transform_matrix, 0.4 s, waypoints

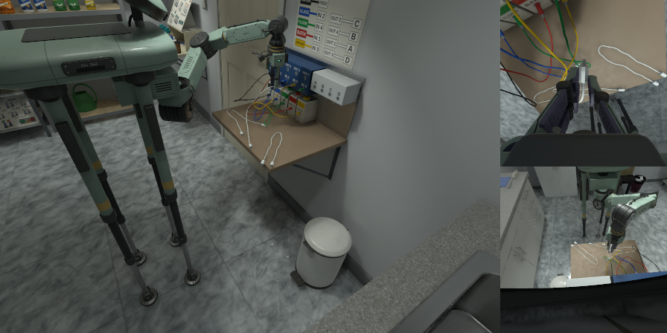R 701 -15 1043, 6 0 -100, -37 -93 -2, 12. Base. Camera -9 -960 1495, 41 66 -63, 86 -51 2
matrix: 0.929 -0.367 0.055 0.701 -0.367 -0.930 0.003 -0.015 0.051 -0.023 -0.998 1.043; gripper: 0.012
base: 0.000 0.000 0.000

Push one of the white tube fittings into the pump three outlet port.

matrix: 0.998 -0.010 0.054 0.777 -0.011 -1.000 0.011 0.030 0.054 -0.012 -0.998 1.077; gripper: 0.000
